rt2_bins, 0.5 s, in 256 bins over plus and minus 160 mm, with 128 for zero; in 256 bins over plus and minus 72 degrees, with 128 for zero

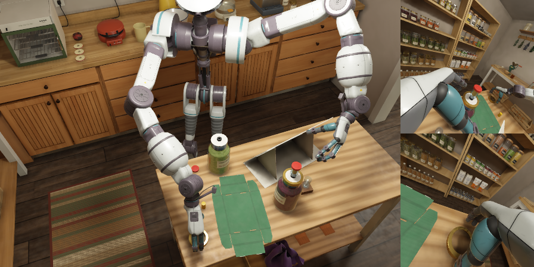R 887 127 53, -1 0 -100, 98 19 -1, 102, tips 21 -3 154, 34 119 155, 9 119 155. L 516 590 332, 18 -80 -58, -97 -24 2, 119, tips 21 14 152, 30 -130 154, 6 -130 154. Base. Camera 1492 271 1417, -66 -13 -74, -17 98 -2

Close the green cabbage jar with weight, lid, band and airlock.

0 128 128 127 128 128 128 36 128 128 128 128 128 128 128 128 128 128 128 128 128 128 128 0 128 128 128 128 128 128 128 128 128 128 128 128
